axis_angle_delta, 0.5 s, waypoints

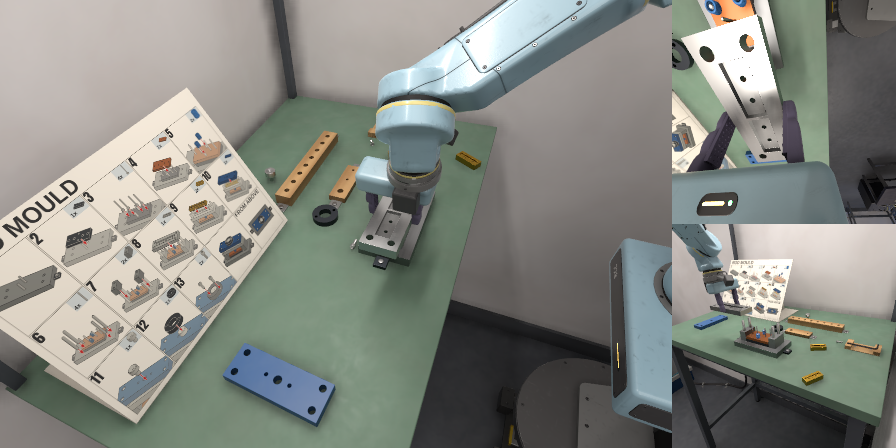R 535 149 144, -1 -17 -99, -100 1 1, 56. Camera 440 576 570, 33 -62 -71, -91 -41 -6

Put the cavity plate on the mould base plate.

position: 2.0 -10.3 -1.4; rotation: -0.48 -0.54 0.69 1.0; gripper: 4.6
